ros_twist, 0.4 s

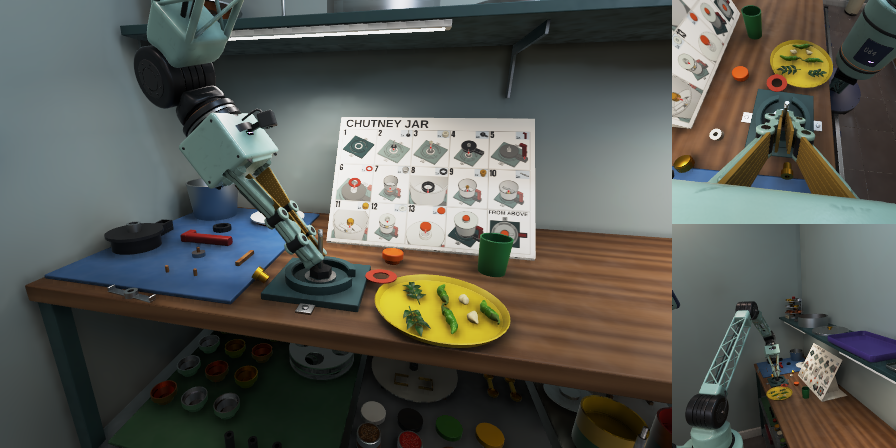R 744 -206 58, -57 -23 -79, -37 93 0, 6. Camera 416 180 266, 55 -78 -30, -81 -58 1

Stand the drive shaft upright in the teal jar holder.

twist: {linear: {x: -0.002, y: 0.000, z: -0.012}, angular: {x: 0.01, y: -0.03, z: 0.01}}
gripper: {position: 0.000}
